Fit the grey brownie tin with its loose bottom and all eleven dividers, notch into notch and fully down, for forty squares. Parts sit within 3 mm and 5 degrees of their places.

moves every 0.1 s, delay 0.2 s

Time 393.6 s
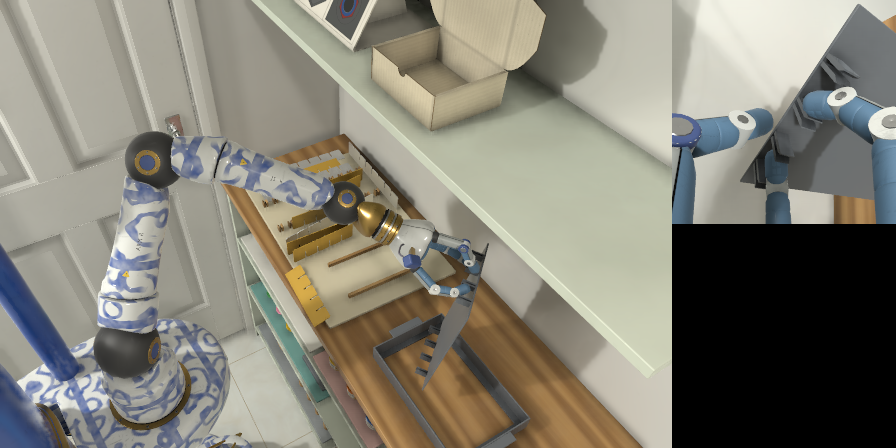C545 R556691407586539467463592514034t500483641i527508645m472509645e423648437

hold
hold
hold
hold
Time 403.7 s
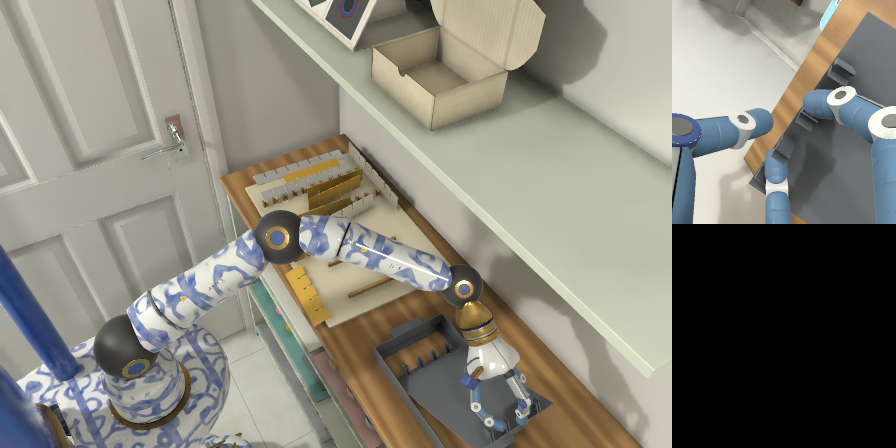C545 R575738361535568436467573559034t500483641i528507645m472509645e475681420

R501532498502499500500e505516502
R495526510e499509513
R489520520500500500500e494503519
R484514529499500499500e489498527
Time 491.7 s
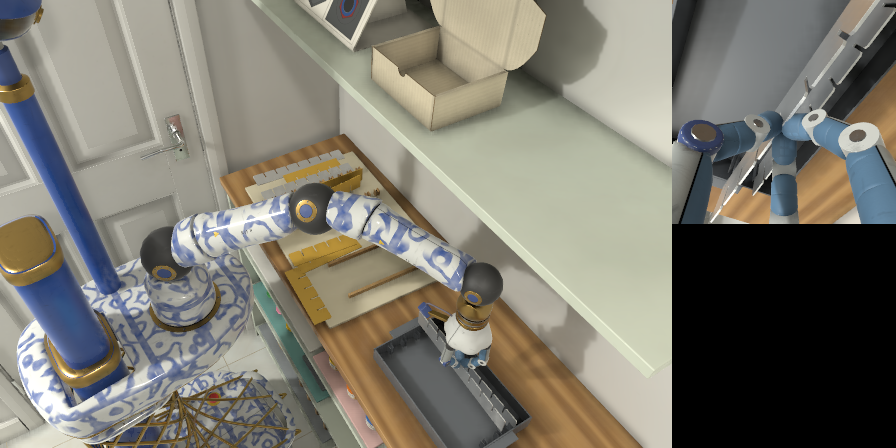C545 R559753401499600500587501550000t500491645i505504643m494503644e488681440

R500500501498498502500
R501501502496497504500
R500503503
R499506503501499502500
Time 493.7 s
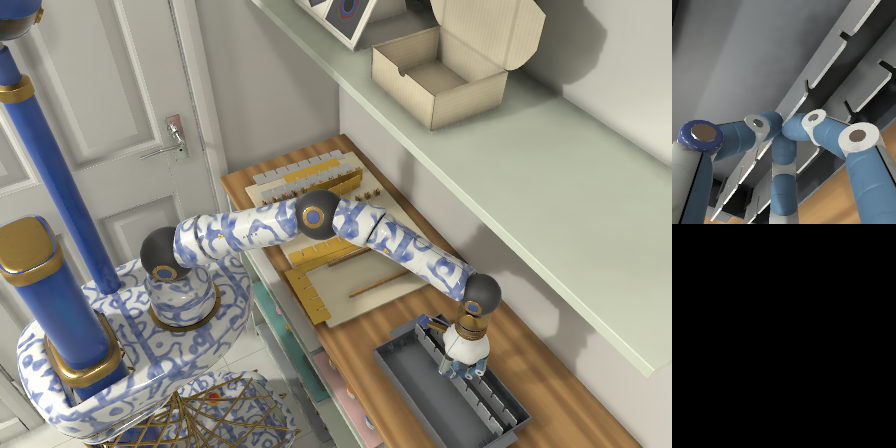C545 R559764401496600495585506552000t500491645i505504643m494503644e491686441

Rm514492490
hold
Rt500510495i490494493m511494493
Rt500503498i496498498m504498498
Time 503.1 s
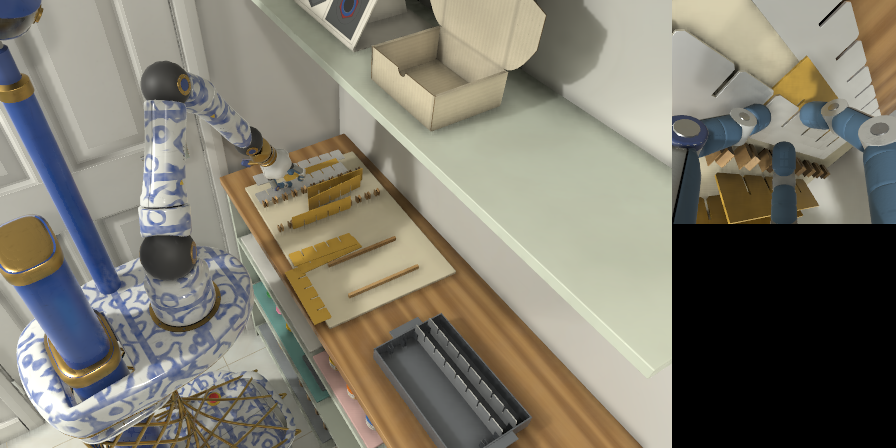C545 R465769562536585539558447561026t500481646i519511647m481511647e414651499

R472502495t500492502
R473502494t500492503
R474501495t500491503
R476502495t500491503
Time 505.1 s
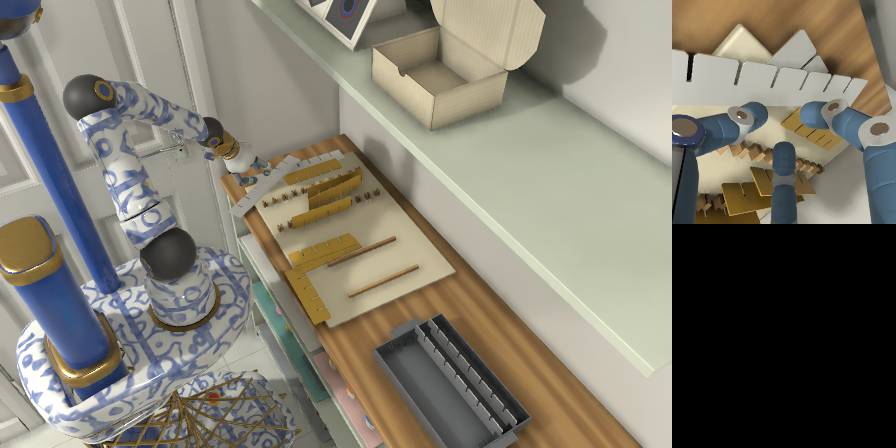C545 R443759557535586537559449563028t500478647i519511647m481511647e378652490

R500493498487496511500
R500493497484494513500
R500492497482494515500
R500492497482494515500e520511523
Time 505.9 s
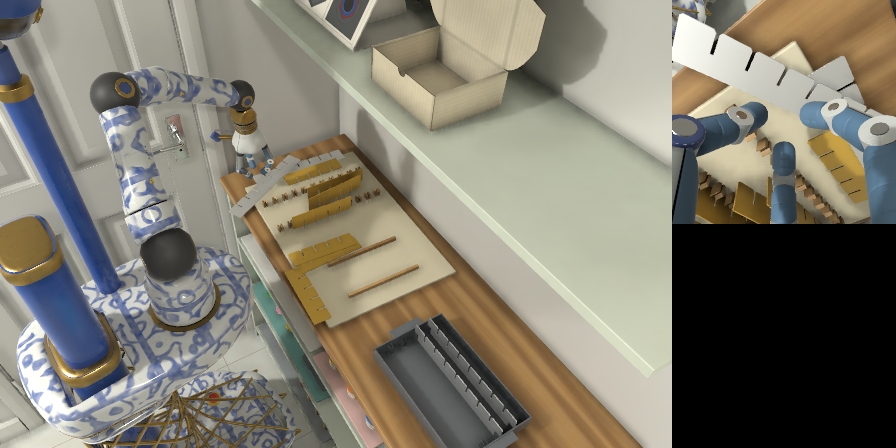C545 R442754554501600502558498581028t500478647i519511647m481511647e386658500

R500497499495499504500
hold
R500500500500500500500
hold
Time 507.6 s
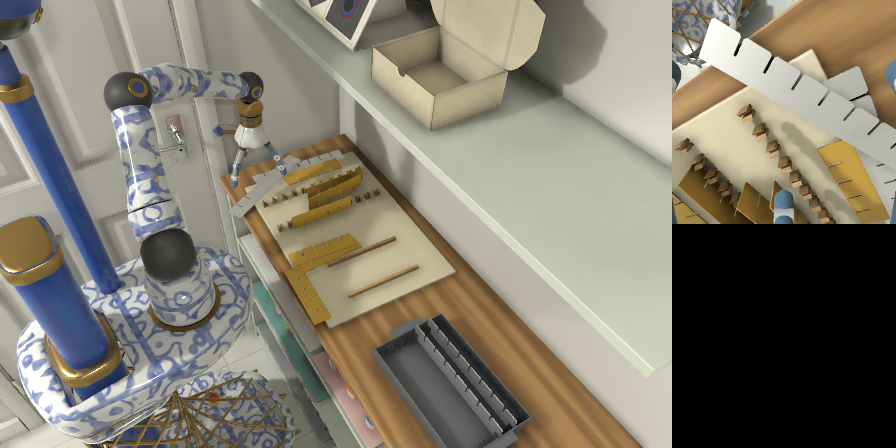C545 R442753553494599491555510583142t500417646i571541647m429541647e391660505

R500502500i490494500m510494500
R500502500t500510500i491495500m509495500
R500502500t500506500i491495499m509495499
R500503500t500504500i491495499m509495499
R500503499t500504500i491495500m509495500
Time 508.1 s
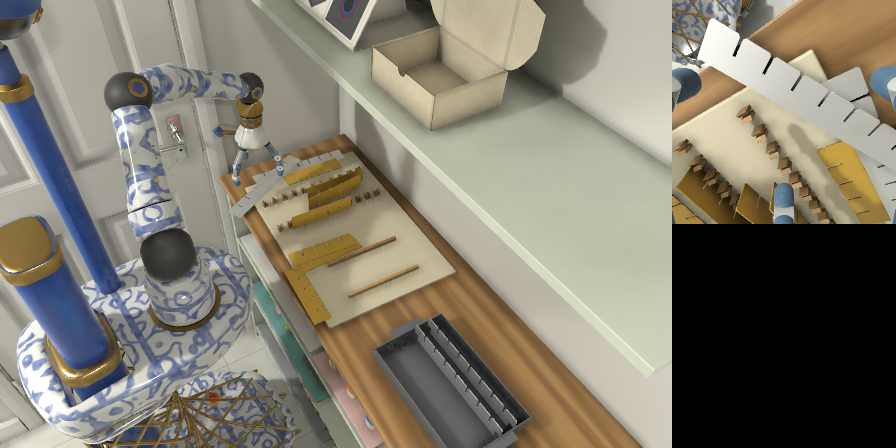C545 R441753553494599491555510583126t500431647i562536647m438536647e391661505

R500503499t500505500i489494500m510494500
R500503500t500507500i489494500m511494500
R500504500t500508500i490494500m510494500
R500504500t500508500i490494497m510494498
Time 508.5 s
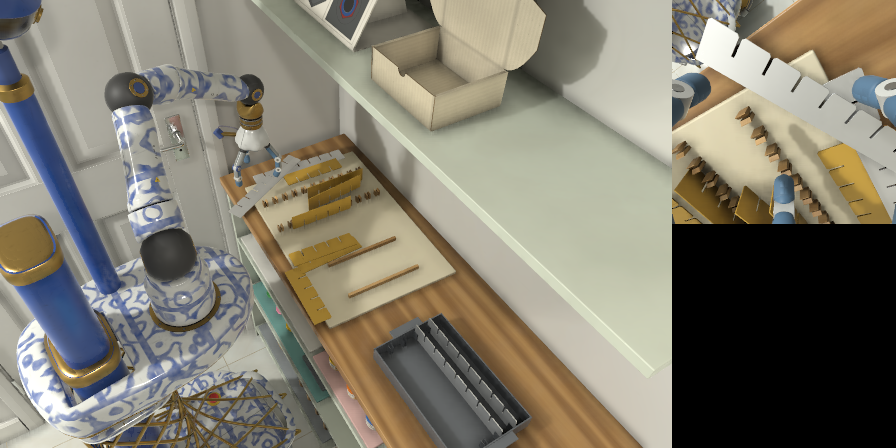C545 R442754553494599491555510583103t500438647i550529647m450529647e391661506

R500504500t500508500i490494493m510494494
R500504500t500508500i491495492m509495492
R500505500t500508500m505497494
R500505500t500511495m502499497
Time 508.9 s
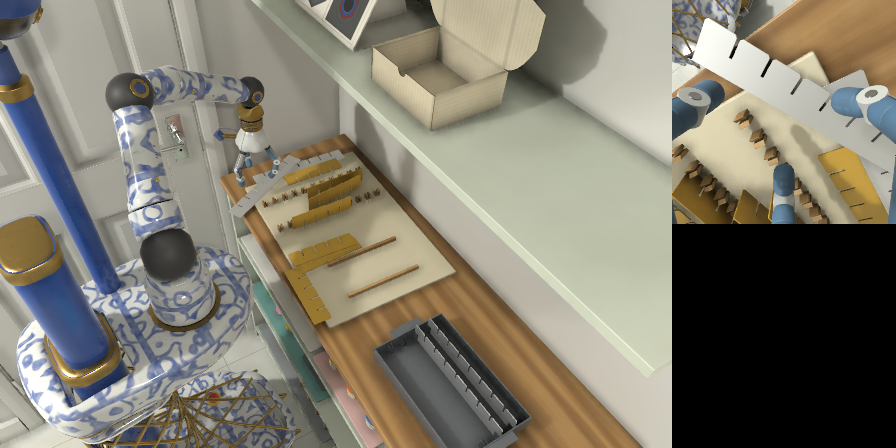C545 R441756553494599491555511583076t500447647i537521644m463522644e391662506

R500505500
R500505499t500508499i491495497m509495496
R500505499t500500499i501500500m500500499
R500505500t500503496i500499500m501500500
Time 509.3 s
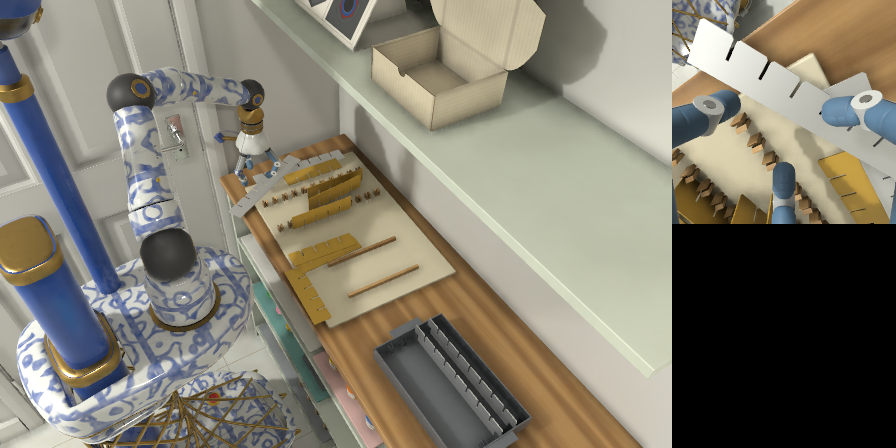C545 R441758553494599491555510583060t500460643i532518638m468518639e391662507

R500505500t500509494i493496498m507496498
R500504500t500501496i502502501m497501501
R501503500m496502501
R501503500
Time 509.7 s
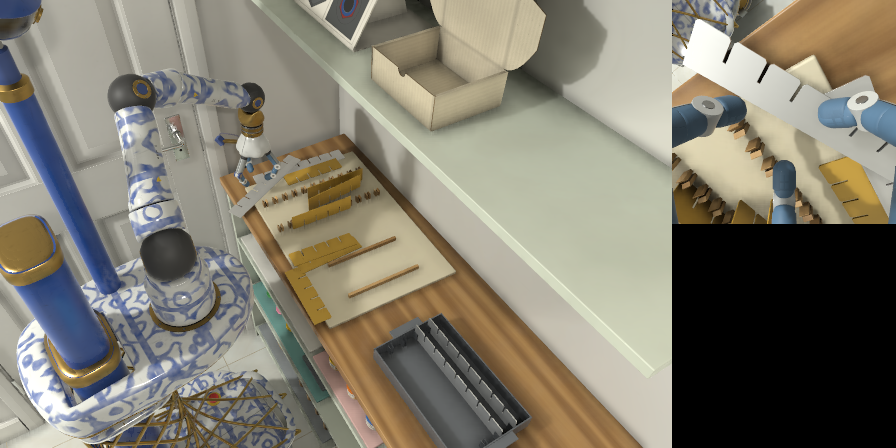C545 R441761553494599491555511583051t500465640i528516637m472517637e392663508

R500503500
R500503500
R500502500i501500500e497503502
R500502500
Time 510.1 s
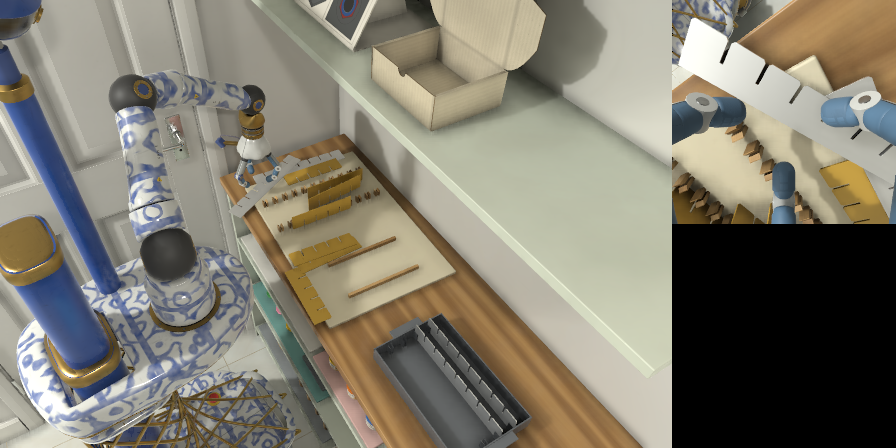C545 R442762553494599491555511583056t500463638i531518638m469518638e392664508

hold
R500502499
hold
R500501500
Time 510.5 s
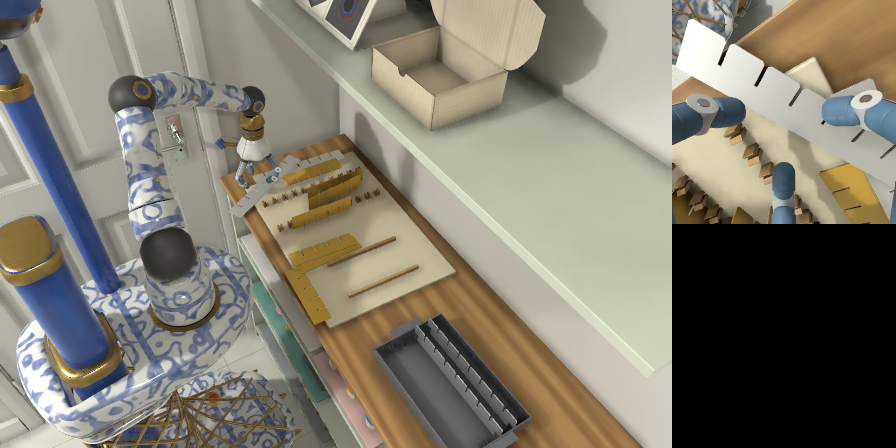C545 R441763553494599491555510583058t500463638i532518638m468518638e391665509

hold
hold
hold
R500507499
R500514498
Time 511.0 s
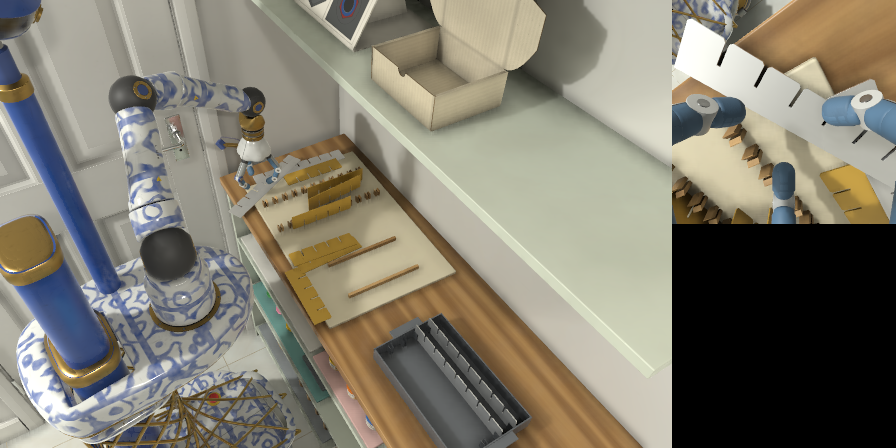C545 R441763553494599491555510583058t500463638i532518638m468518638e391665509

R500517499
R499516499
R499514499
R500511500
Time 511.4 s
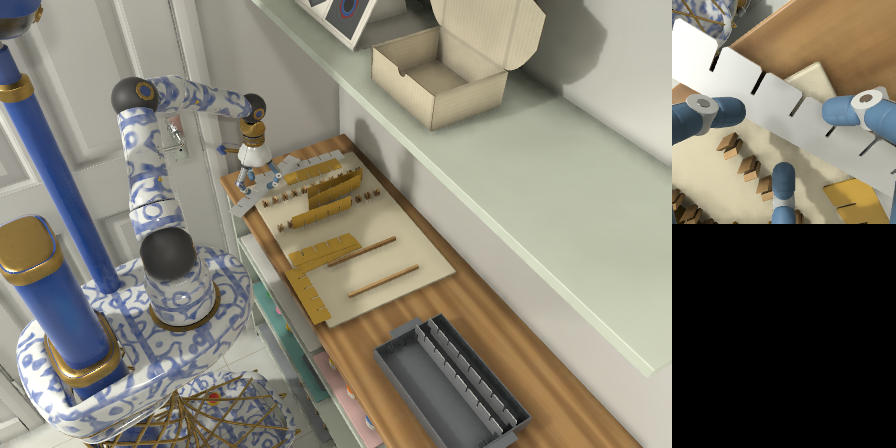C545 R441769553494599491555511583058t500463638i532518638m468518638e391667511

R500508500
R500506500
R501504500
R501503500
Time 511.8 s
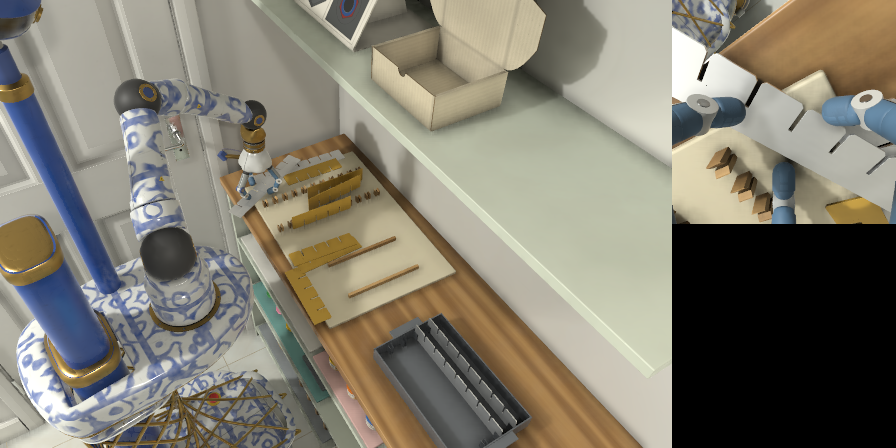C545 R441773553494599491555511583058t500463638i532518638m468518638e392669512

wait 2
Rt500502498i497499497m502500497
Rt500503499i497499499m502499499
Rt500505498i494497498m506497498
Rt500505499i494497499
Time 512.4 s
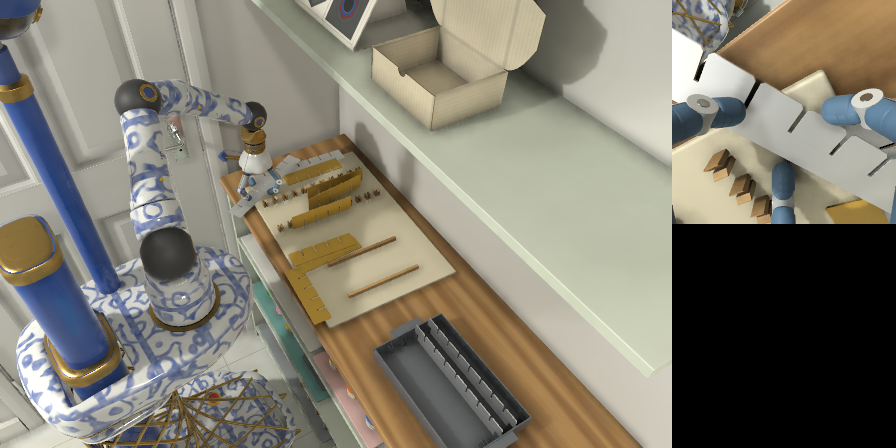C545 R441774553494599492555510583057t500463638i532518637m469517637e392669512

Rt500502499i496499499
R500502500t500501499i497499499
R500503500m502499499
R499504499i497499499m503499499
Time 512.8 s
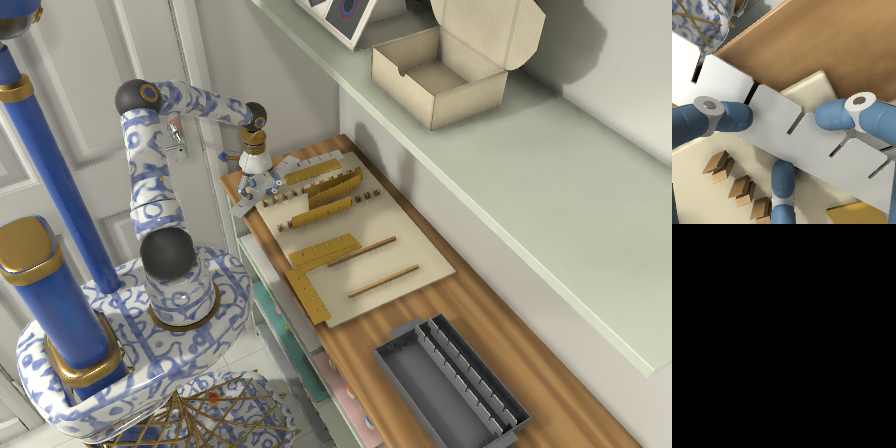C545 R441774553494599491555510583047t500469636i528515636m472515635e392669513

R499504499i498500499m502500499
Ri497500500m503500499
Rt500501500i497500500
hold
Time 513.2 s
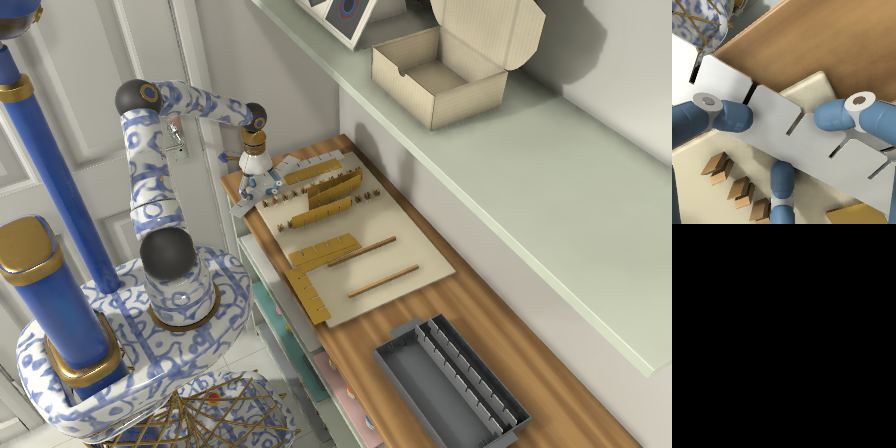C545 R441775553494600492555510583047t500469635i528515634m472515634e392669513

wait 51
R500501499
R500500499
R500499500
R499498500
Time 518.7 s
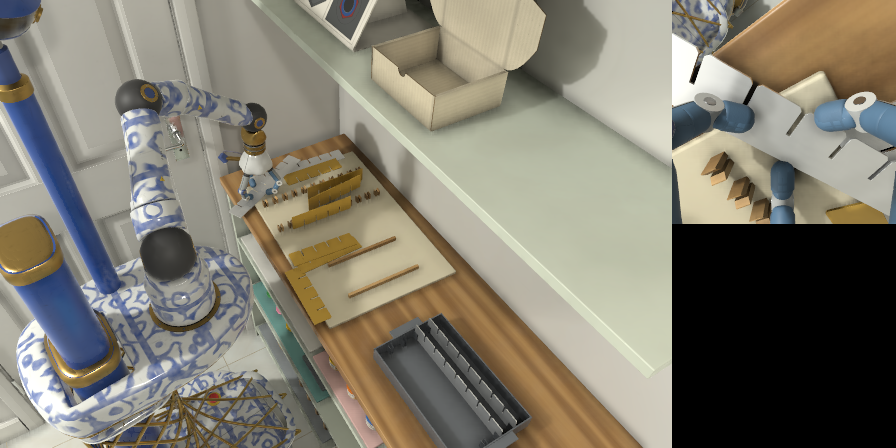C545 R441775553494599492555510583046t500470635i528515634m473515634e392669513

R500497500t500501498i496499498m504499498e496502500
R500495499i496499497e496501499
R500494500t500503497i493497495m507497496e498498498
R500493500t500503498
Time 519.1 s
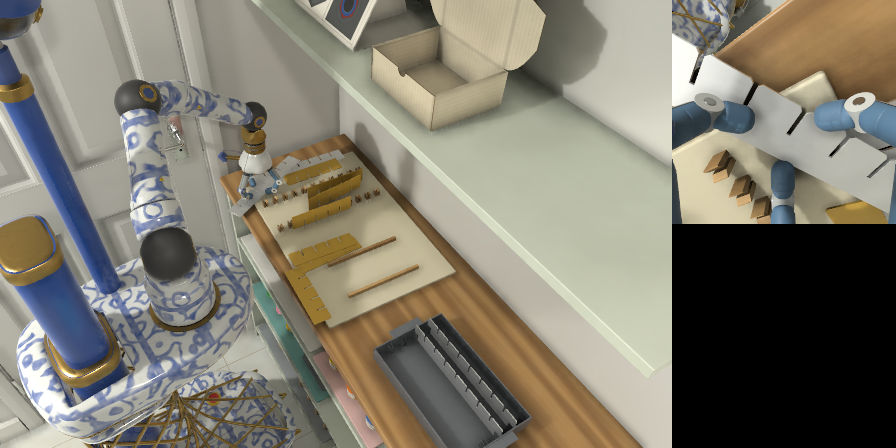C545 R441774553494599491555510583045t500470634i528515635m473515634e392669513

R500491500t500504498i492497496
R500491500t500503499i492498497m508498497
R500494500
hold
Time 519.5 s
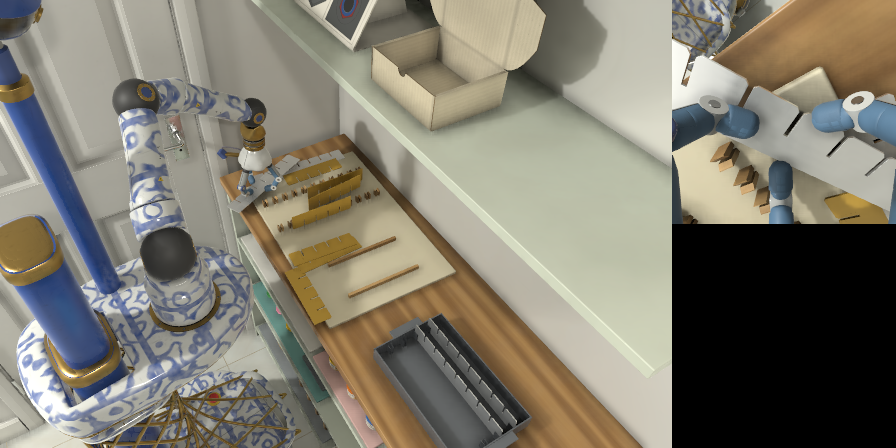C545 R441771553494599491555511583042t500473632i527513633m473513633e391668512

hold
hold
hold
hold
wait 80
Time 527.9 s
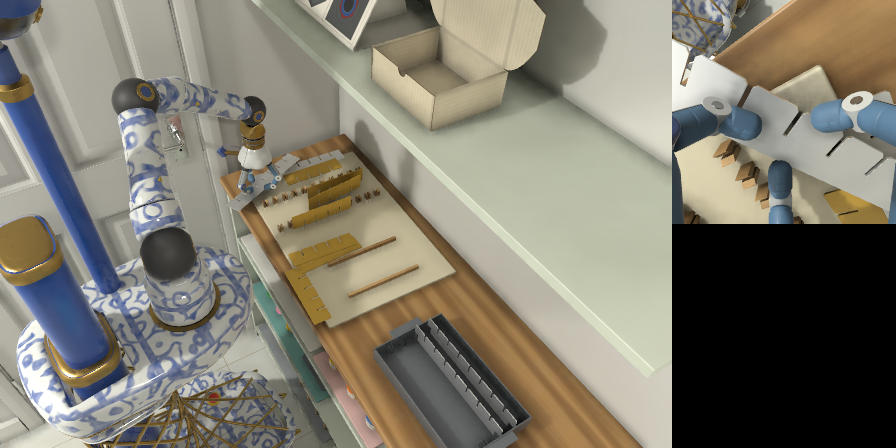C545 R441770553494599491555511583040t500475631i527512633m473512633e391668511

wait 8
R500494500
R500487500
R500481499
R500477499500501500500
R503472497501503501500
R508470492501503501500e502486488
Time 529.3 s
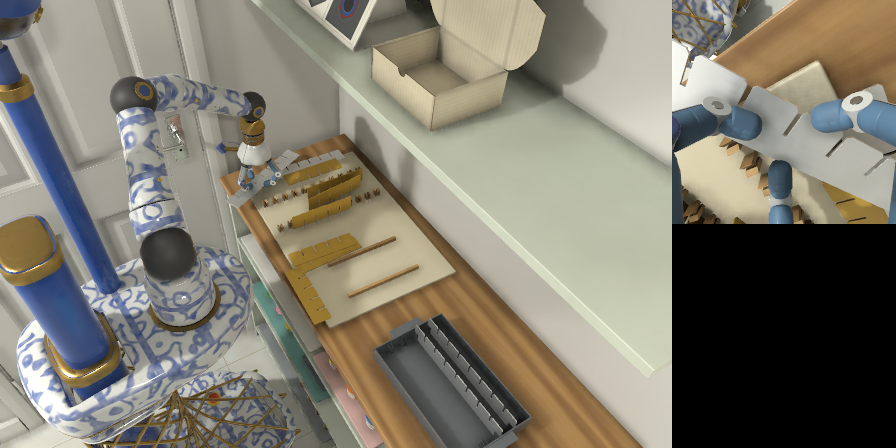C545 R441765553494599491555510583040t500475631i527512633m473512633e391665509

R518478482501504501500e505487490
R526488472501504501500
R532496467501505501500
R534499464501505501500
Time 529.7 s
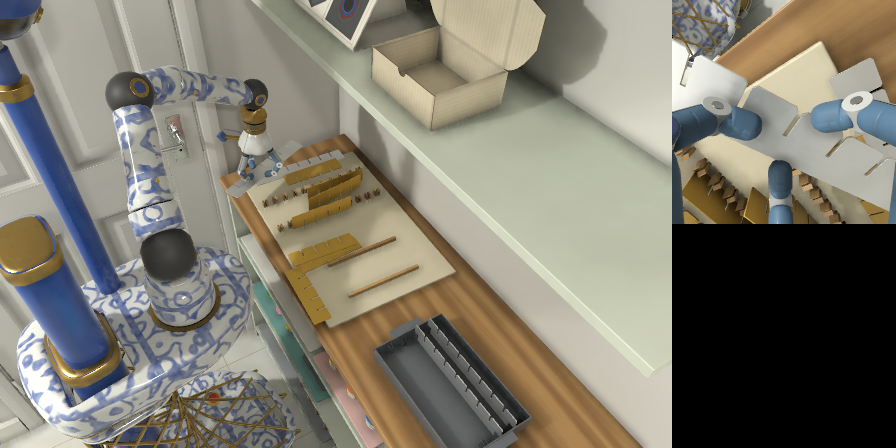C545 R445755549493600493559510580040t500475631i527512633m473512633e392660505

R535499464501505500500e519492496
R535499464501505500500e519494497
R534500464501506500500e521495498
R534500464501506501500e523495497
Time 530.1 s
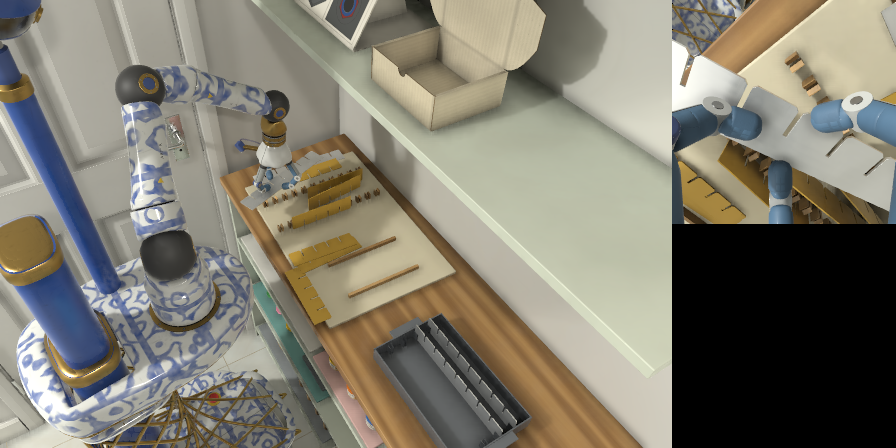C545 R458754535491599496564509576040t500475631i527512633m473512633e400654502

R534499464501505501500e525496497
R534499464501505500500e526498497
R534499465501506500500e526499498
R534500465501506500500e528500498
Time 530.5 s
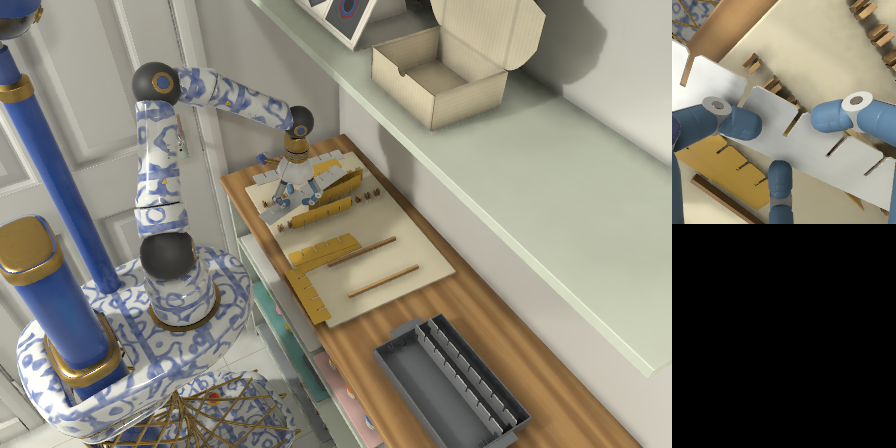C545 R472754520489599499570509571040t500475631i527512633m473512633e410652500

R534500464501506500500e530501497
R534500463501506500500e531502496
R534499464501506500500e532504496
R534499464501506500500e533506495
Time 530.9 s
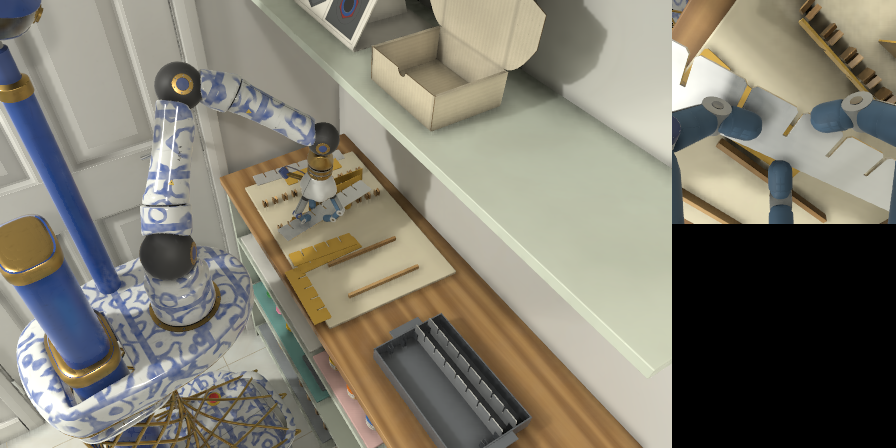C545 R486754505488599502575508565040t500475631i527512633m473512633e422652499

R534500464502505500500e533507494
R534500464502505500500
R534500464501505500500
R534499464501506500500
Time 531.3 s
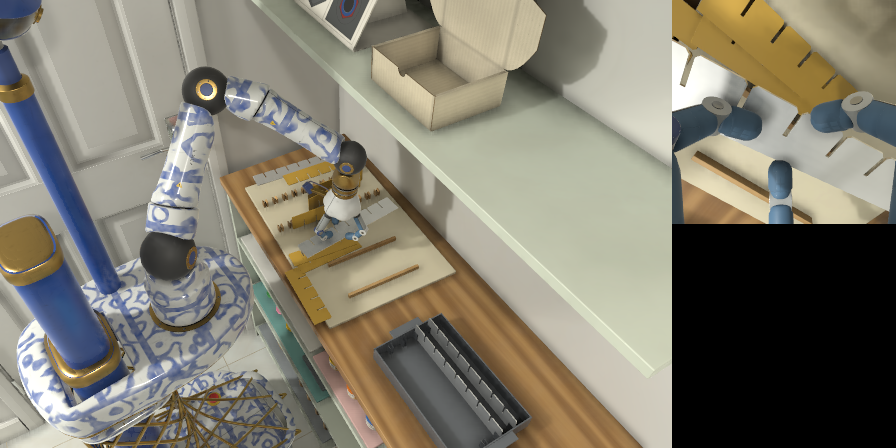C545 R500754490487599505580507559040t500475631i527512633m473512633e436654497

R533499465501505500500e535511489
R532501465502505500500e534513488
R528508470501504500500
R522516476501504499500
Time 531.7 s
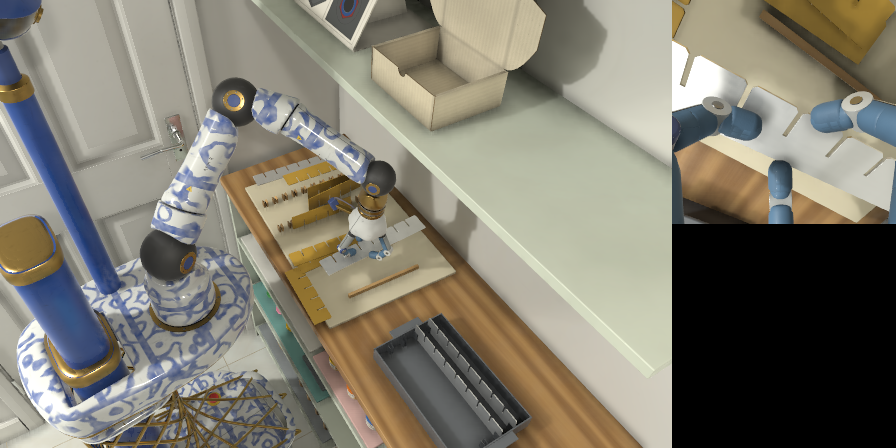C545 R514754476487599508585507553040t500475631i527512633m473512633e451658493

R513522487501504499500
R505526495
R501523499500502500500
R500519500502502500500
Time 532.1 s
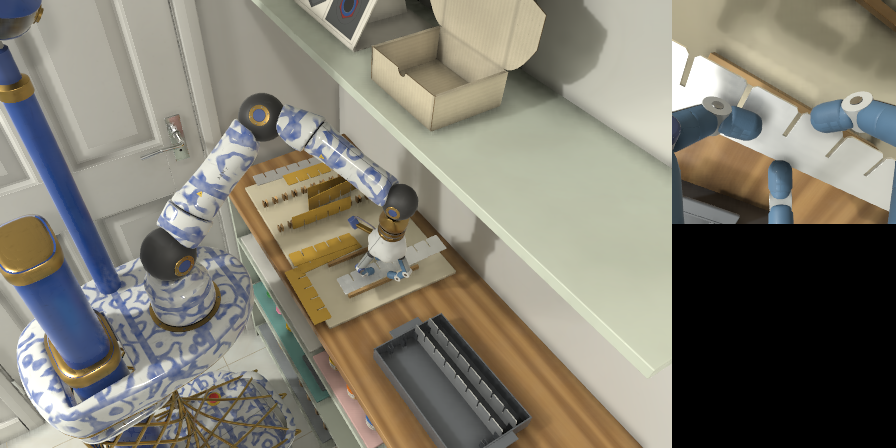C545 R523760466487599511588506548040t500475631i527512633m473512633e462664488

R500514498507501503500e515509491
R500510497513500506500e522510482
R502507497514500507500
R501506498512500506500
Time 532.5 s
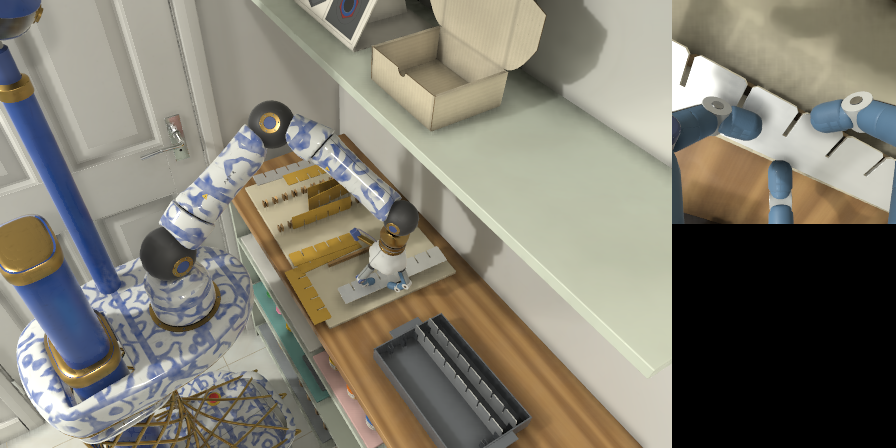C545 R523768466485598515589506546040t500475631i527512633m473512633e467668487

R501505499509500504500
R501504499507500503500
R500503499
hold
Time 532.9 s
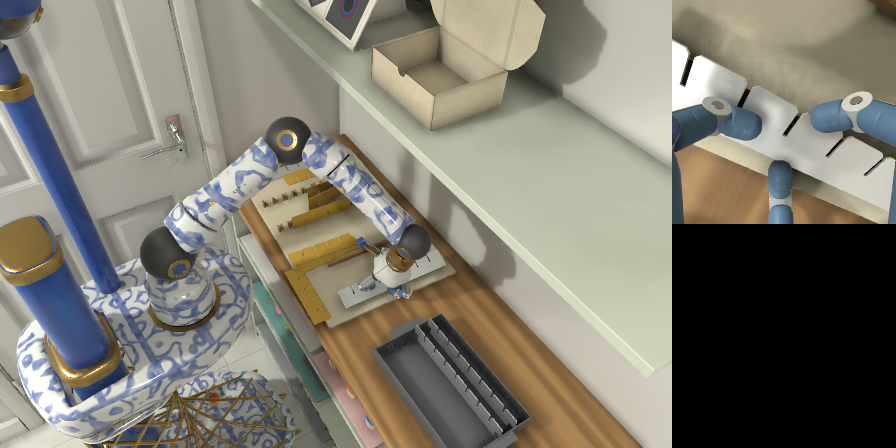C545 R523771465477592532588506547040t500475631i527512633m473512633e475672479

Rt500499501i495500498m506500498
R500498499t500496501i498502499m503502499
R501497499t500490505i503505503m497505503
R501497499t500494503i500503500m500503500
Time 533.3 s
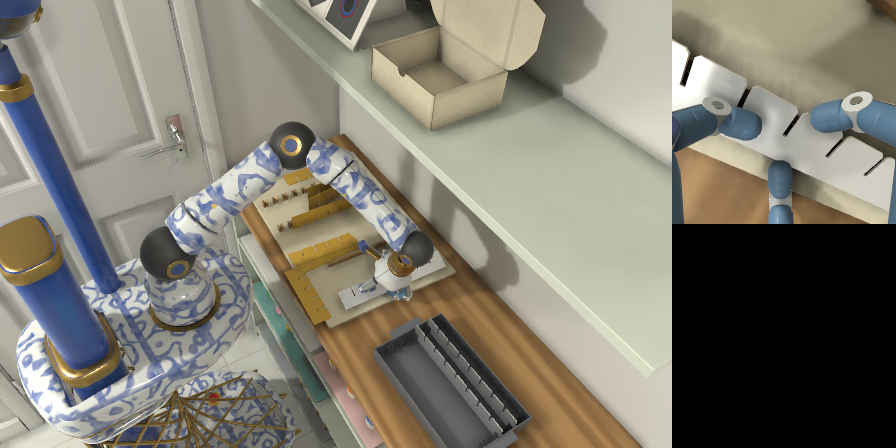C545 R523772465476591535588505547040t500475631i527512633m473512633e477673478

R501496498t500494504i505505505m495505505
R501495498t500496502i503502503
R502492497t500493506i506503507m492505508
R502490496t500497503i501500502m498501502
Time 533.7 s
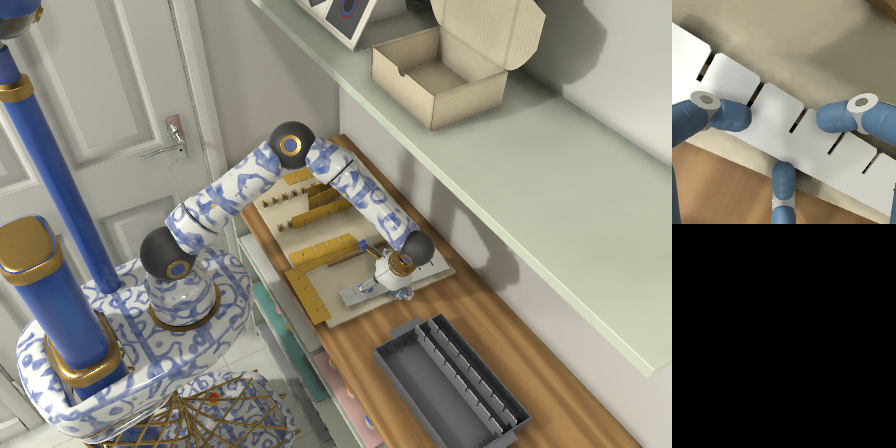C545 R524771465476591535588505547049t500467635i528517635m472516635e477673477

R503486494t500496505i504502505m496502504
R505482493m499501503
R506478492
R507475491m500500501
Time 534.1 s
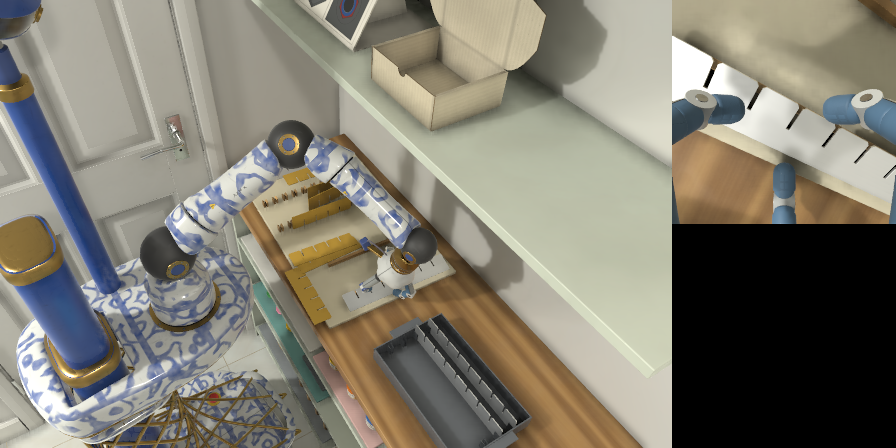C545 R524766463476591534588505547061t500462641i533519640m466520641e476671476

R507475490t500499501e500496493
R506477490e500497494
R504486494
R501494498
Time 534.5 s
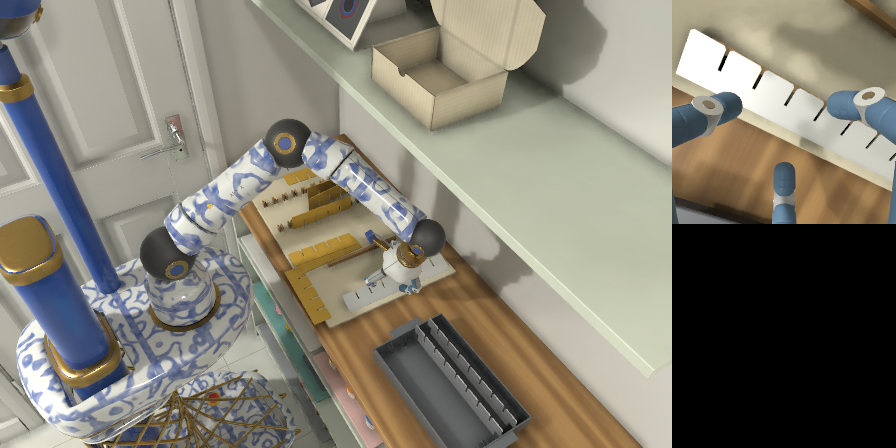C545 R527757459476591534588505547066t500459643i536521643m464521644e476668473

hold
hold
hold
Rt500494502i505503503m495503502
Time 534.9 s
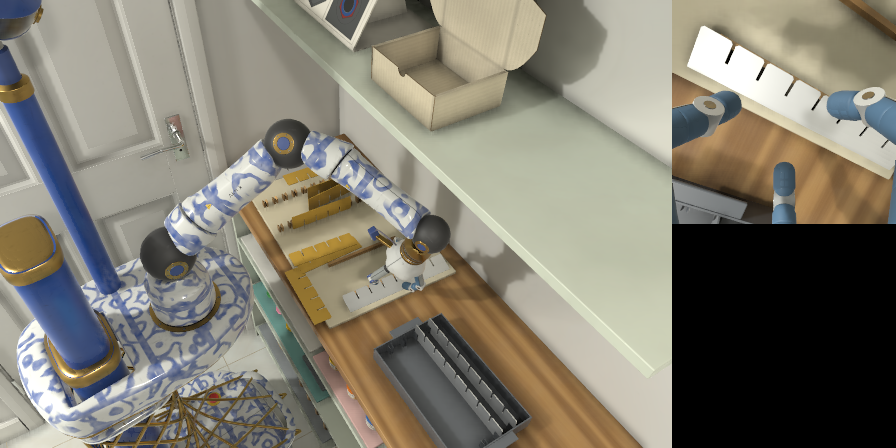C545 R528753458476591534588505547067t500459644i536521643m464521644e475668472

Rt500481505i516509506m484509505
Rt500468504i524514505m472516504
Rt500467501i529517501m472516501
Rt500479498i521512498m480511498
Rt500490498
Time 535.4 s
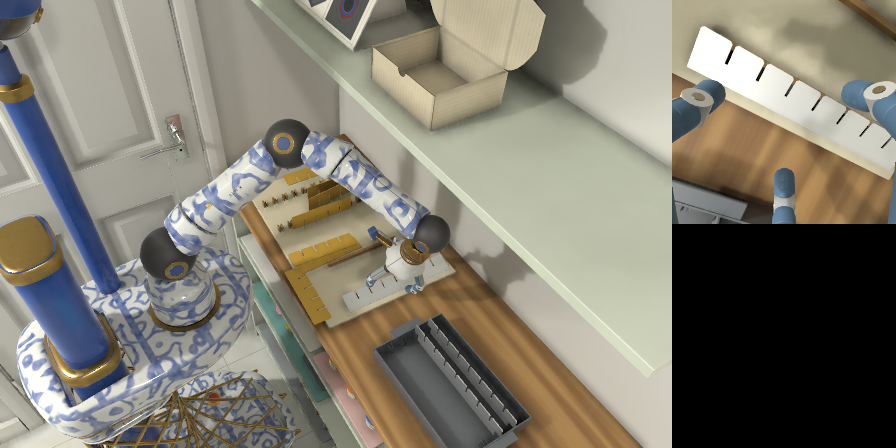C545 R528753458476591535588505547101t500440649i550529649m449530649e476668472

Rt500496499m496502499
hold
hold
R501501500500502501500t500505500i498499500m502499500
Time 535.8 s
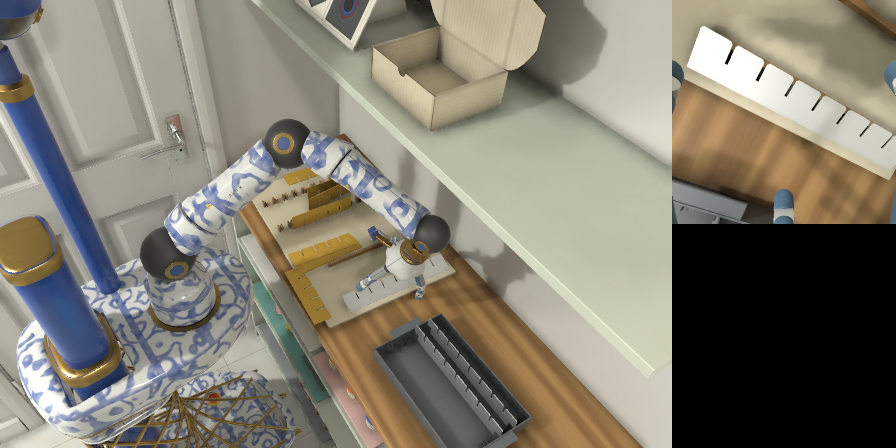C545 R528753458476591535588505547142t500418647i570541647m430540647e476668472

R502502501500506502500t500510500i493496500m507496500
R503503502499510504500t500512500i490494500m510494500
R503503502497514505500t500510499i491495499m509495499
R503504502496518507500t500507499i491495499m509495499
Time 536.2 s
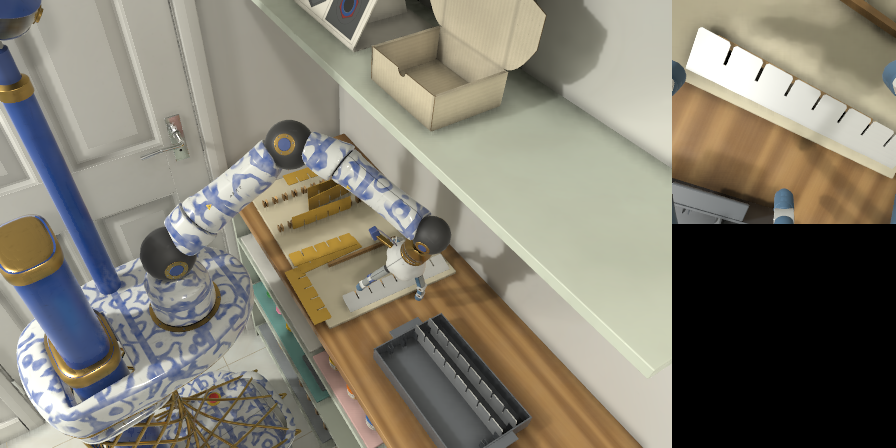C545 R529754458476590535590507544140t500423647i568539647m432539647e476668472

R504505503496521509500t500506500i491495500m509495500
R505506503496524510500t500505500i490494500m511494500e506511504
R505506503496526510500t500506500i490494500m511494500e506511504
R504506503496527511500t500507500i490494500m510494500e505511504
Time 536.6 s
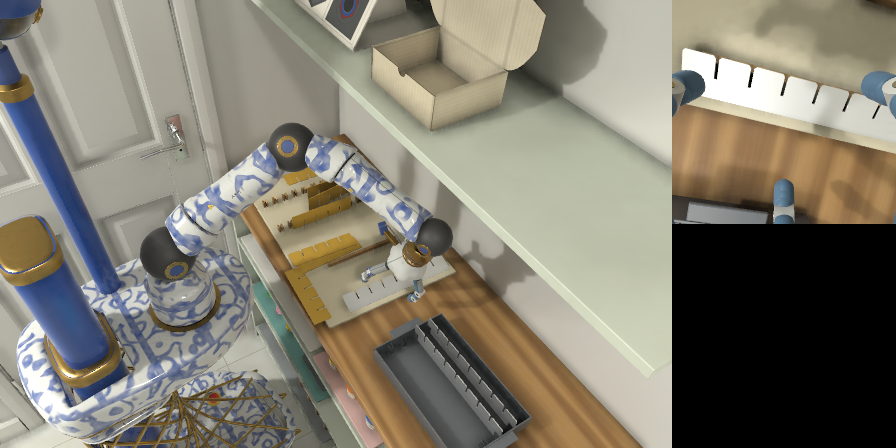C545 R530755459476590536596518520114t500434646i556532647m444532646e478671473

R505506503495527512500t500508500i490494500m510494500
R505506503495527512500t500508500i490494500m510494500
R505506503495527512500t500508500i490494500m510494500
R505506502495528512500t500509500i490494500m510494500
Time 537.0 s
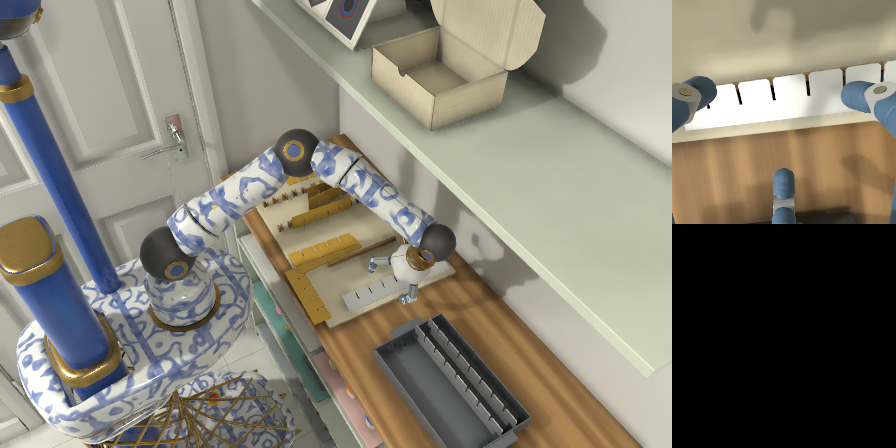C545 R532758460476589539593533482090t500442646i544525647m457525647e480676474

R505506503495527512500t500509500i489494500m510494500
R505506503496525511500t500512500i491495500m506497500e504510502
R505505503496523510500t500512500i495497500m504497500e504509502
R504504503497519509500t500512500i497498500m503498500e503507501
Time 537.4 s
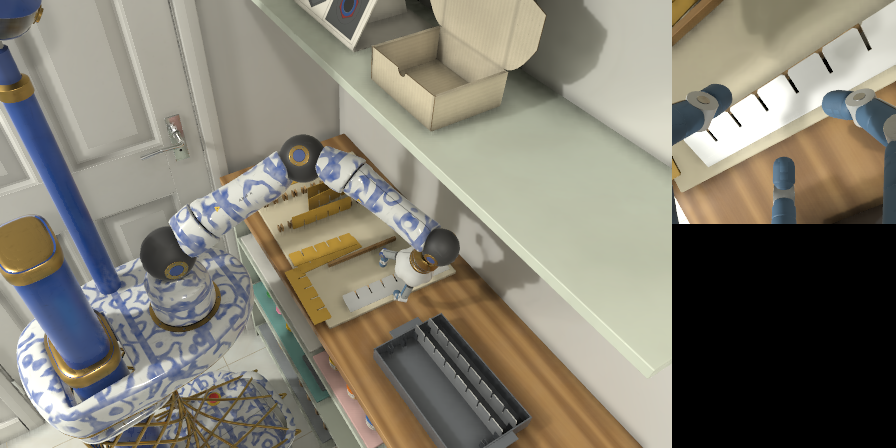C545 R534760462476588542571545446064t500453646i532518647m468518647e482679474

R503504502498515508500t500502500i495497499m505497499e503507500
R502503501498511505500t500511496i483490493m519490493
R502502501499508503500t500504500i501500500m501500500
R501501501499504502500t500509498i493496497m508496497
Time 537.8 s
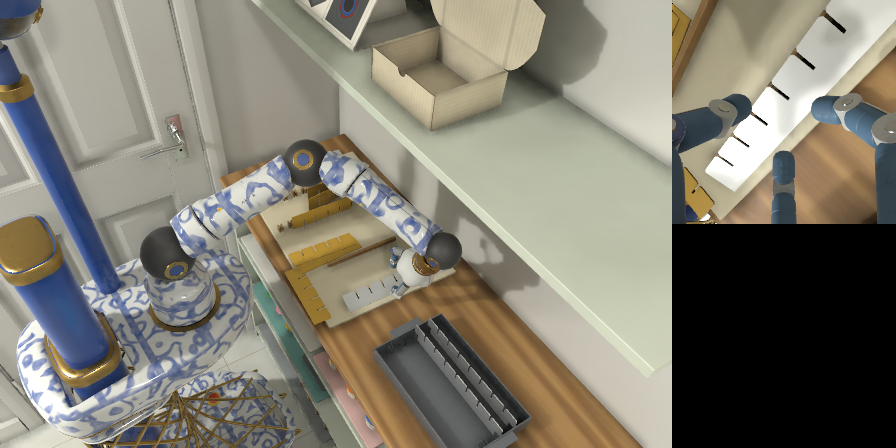C545 R536762463477587544547550427047t500466647i526515647m473515646e483683475

Rt500499502i509505503m491505503
R500500500500500500500
hold
Ri503502501
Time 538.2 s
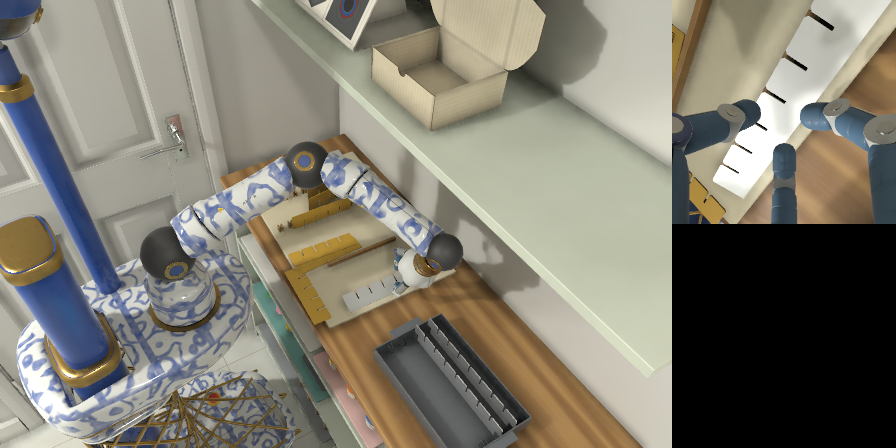C545 R537763463477587544540550423031t500473645i519511644m481511644e484683475

hold
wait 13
R500502500
R500505500
R500507499
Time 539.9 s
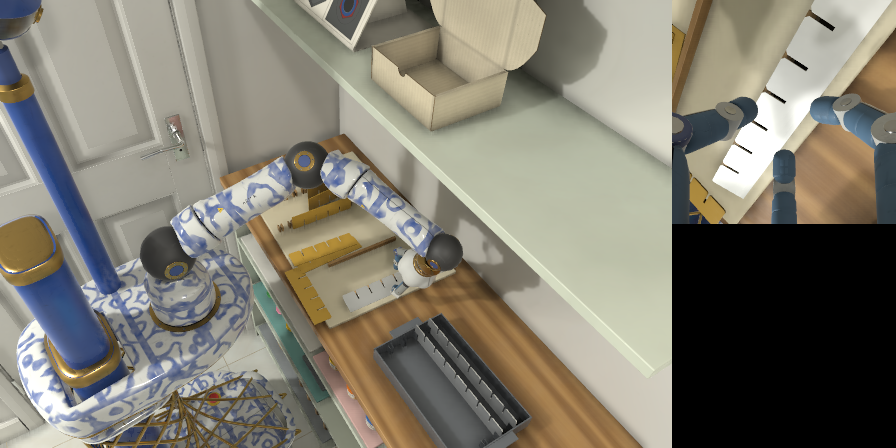C545 R537763463477587544540550423044t500470647i526515647m474515646e484683475

R500507499
R499509500
R499511501
R499511501
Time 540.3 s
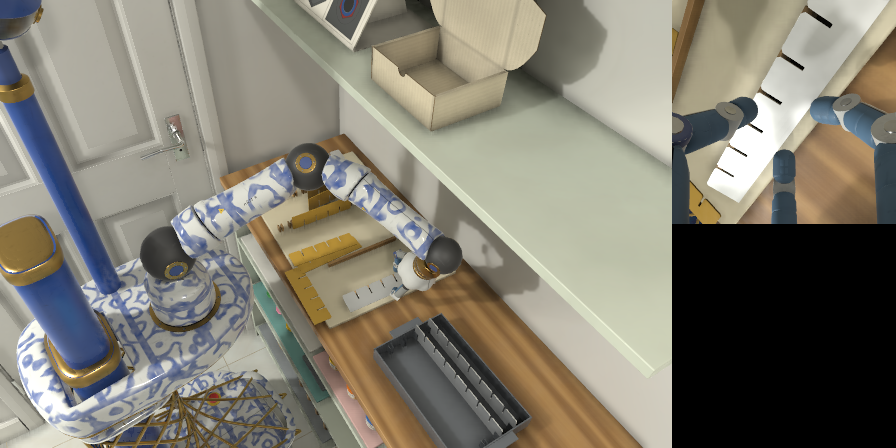C545 R536765463477587544540550423044t500470647i526515647m474515646e484685474

R500509501
R500506501
R500503501
R498501503
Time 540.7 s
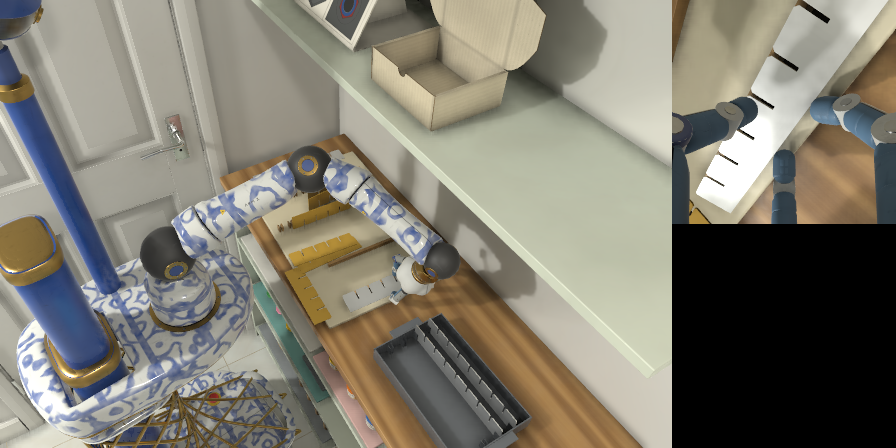C545 R536770463477587544540550423044t500470647i526515647m474515646e485686475

R497501506
R496501507
R496501507m499500501
R496501508
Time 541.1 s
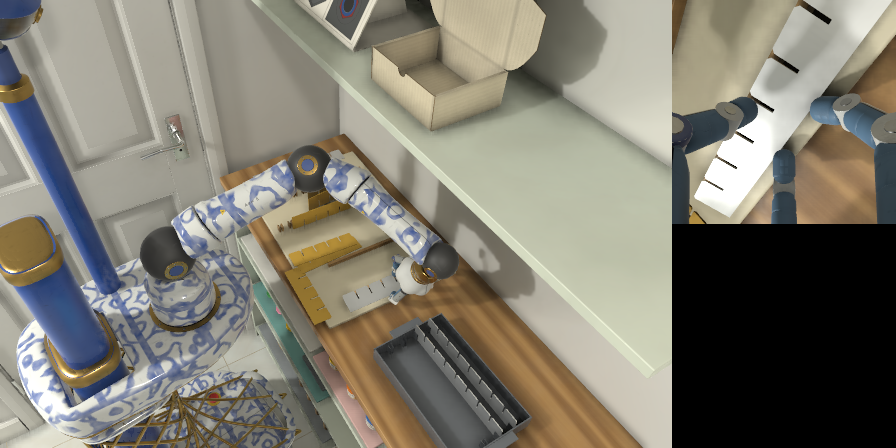C545 R536770464477587544540550423043t500470647i526515646m475515646e485686475

R496501508
R496501508
R497501507
R498500504m498500502
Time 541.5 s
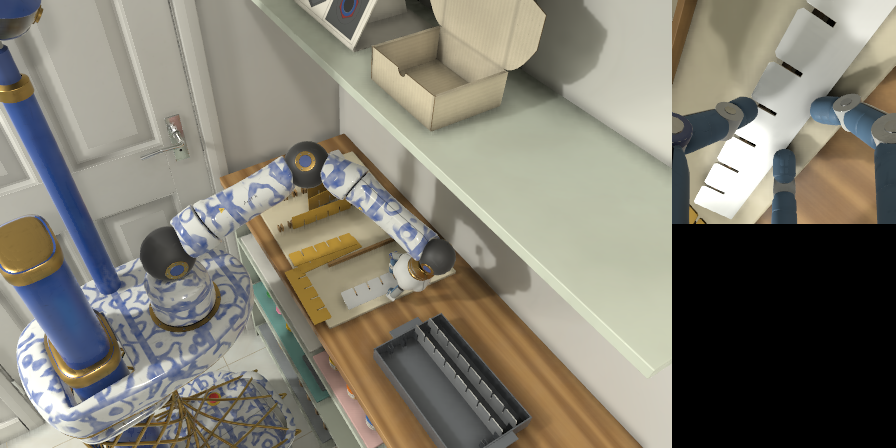C545 R534770467477587544540550423043t500470647i526515646m475515646e483685477

R500497501e499501502
R500491500e499498501
R500486499e498495500
R500482498m501500499
